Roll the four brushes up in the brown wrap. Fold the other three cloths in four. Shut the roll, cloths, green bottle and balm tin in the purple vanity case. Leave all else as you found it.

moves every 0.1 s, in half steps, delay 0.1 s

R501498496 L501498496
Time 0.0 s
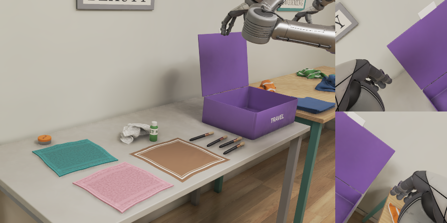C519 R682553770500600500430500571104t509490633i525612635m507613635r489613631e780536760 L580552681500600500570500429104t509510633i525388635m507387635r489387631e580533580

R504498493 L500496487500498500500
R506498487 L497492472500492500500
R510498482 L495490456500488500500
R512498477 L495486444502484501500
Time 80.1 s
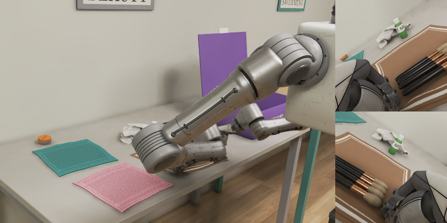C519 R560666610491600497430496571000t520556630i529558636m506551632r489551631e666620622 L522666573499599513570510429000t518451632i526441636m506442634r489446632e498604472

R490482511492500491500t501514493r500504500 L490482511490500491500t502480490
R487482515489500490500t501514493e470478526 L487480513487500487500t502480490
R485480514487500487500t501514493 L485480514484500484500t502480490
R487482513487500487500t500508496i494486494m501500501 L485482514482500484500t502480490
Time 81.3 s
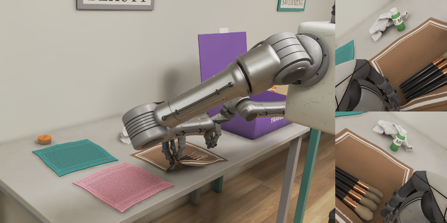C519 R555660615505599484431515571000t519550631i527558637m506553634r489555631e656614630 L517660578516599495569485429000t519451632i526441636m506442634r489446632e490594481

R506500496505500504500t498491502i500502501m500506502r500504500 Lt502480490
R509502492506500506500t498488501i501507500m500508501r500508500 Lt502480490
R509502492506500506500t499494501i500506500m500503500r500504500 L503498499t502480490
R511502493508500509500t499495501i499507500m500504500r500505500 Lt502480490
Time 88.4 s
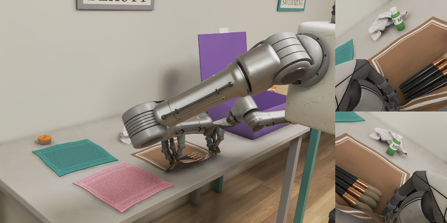C519 R556662615498600490430505571000t519552631i525560635m506556634r489554632e660615628 L517660578518598494569483430000t519451632i526441636m506442634r489446632e490593482

R487488513483500482500t501516492 L497496503497500497500t502480490
R487490513484500484500t501516492e461474523 L494496506495500496500t502480490
R485492514486500485500t501516492 L491498510492500493500t502480490
R484496516486500485500t501516492 L487500513489500488500t502480490e488476530
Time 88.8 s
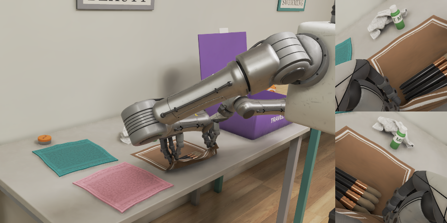C519 R554660617510597478432523569000t519552631i525560635m506556634r489554631e652610633 L516660579521597490568478430000t519451632i526441636m506442634r489446632e489591485

R482498517486500485500t501516492 L484500516488500486500t502480490
R481498519487500487500t501516492 L481498519485500487500t502480490
R484498518487500487500t501516492 L481496519485500487500t502480490
R489496513490500491500t501516492 L484498516487500487500t502480490
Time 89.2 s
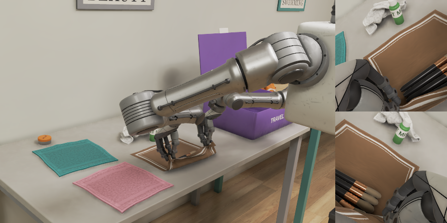C519 R550660621520592468435537566000t519552631i525560635m506556634r489554631e645607635 L512660583530593481566465433000t519451632i526441636m506442634r489446632e487586492

R491496510492500493500t501516492 L488498511489500488500t502480490
R494498504t501516492 L494496506t502480490
Rt501516492 Lt502480490
Rt501516492 Lt502480490
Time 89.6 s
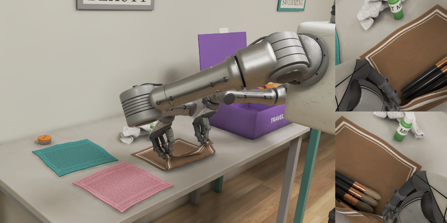C519 R549660622525590463437544564000t519552631i525560635m506556634r489554631e642606636 L510660585537590475563456436000t519451632i526441635m506442634r489446632e486585495

Rt501516492 Lt502480490
Rt501516492 Lt502480490
Rt501516492 Lt502480490
Rt501516492 Lt502480490
R499500502499500497500t501516492 L499500502498500499500t502480490
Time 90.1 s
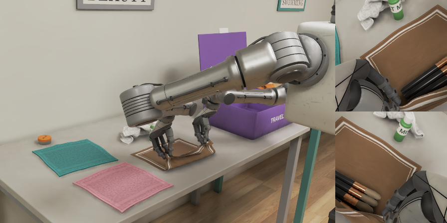C519 R549660623524590463437543564000t519552631i525560635m506556634r489554631e642606636 L510660585536590475563457436000t519451632i526441635m506442634r489446632e486585495

R496500507496500494500t501516492 L494502506495500496500t502480490
R490502511494500494500t501516492 L488504511492500493500t502480490
R486504517492500491500t501516492 L485504514492500491500t502480490
R486506518492500491500t501516492 L482506515490500491500t502480490
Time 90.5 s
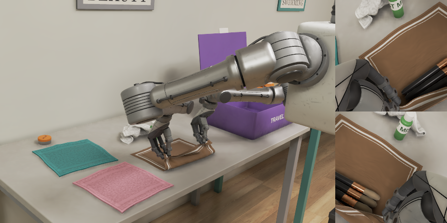C519 R547661625529587459439549562000t519552631i525560635m506556634r489554631e638604636 L508661587540587471561451438000t519451632i526441635m506442634r489446632e487584499

R484506518490500491500t501516492 L482506515490500491500t502480490
R486506517492500491500t501516492 L482506515492500491500t502480490
R484506516494500494500t501516492 L482506515494500494500t502480490
R484506516494500494500t501516492 L484506516494500494500t502480490
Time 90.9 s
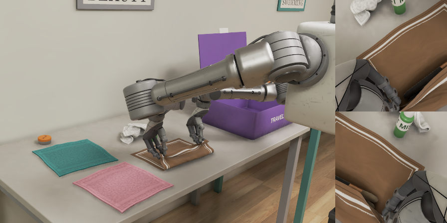C519 R543662629535581453443558558000t519552631i525560635m506556634r489554631e631602636 L504663591546581465557442442000t519451632i526441635m506442634r489446632e488583505

R484508516494500494500t501516492 L485506514493500496500t502480490
R484508518495500496500t501516492 L487510515495500496500t502480490
R484510518497500497500t501516492 L485512514497500497500t502480490
R484508516497500497500t501516492 L487510515497500497500t502480490
